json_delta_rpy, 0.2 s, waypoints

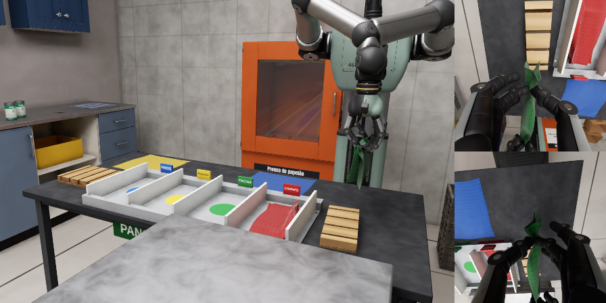R 467 37 224, 0 0 -100, 5 100 0, 0, tips 0 -3 144, 23 42 153, 0 14 145, -23 27 148. L 647 32 229, 0 0 -100, -6 -100 0, 0, tips 0 9 144, 23 -25 147, 0 -8 145, -23 -25 146. Base. Camera 1709 72 460, -89 -38 -25, -40 92 1

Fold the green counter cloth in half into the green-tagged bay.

{"right": {"position": {"x": 0.5, "y": -0.6, "z": -0.3}, "thumb": {"thumb_x": 0.0, "thumb_y": 13.3, "thumb_z": -7.6}, "index": {"index_x": 0.0, "index_y": -4.0, "index_z": -1.0}, "middle": {"middle_x": 0.0, "middle_y": -20.8, "middle_z": -9.4}, "ring": {"ring_x": 0.0, "ring_y": -1.1, "ring_z": -1.6}}, "left": {"position": {"x": 0.3, "y": -0.4, "z": -0.3}, "thumb": {"thumb_x": 0.0, "thumb_y": -12.6, "thumb_z": -5.8}, "index": {"index_x": 0.0, "index_y": -0.3, "index_z": -0.2}, "middle": {"middle_x": 0.0, "middle_y": 19.0, "middle_z": -9.6}, "ring": {"ring_x": 0.0, "ring_y": -0.7, "ring_z": 0.2}}, "base": {"forward": 7.9, "left": -18.5, "turn_left": 0.0}}
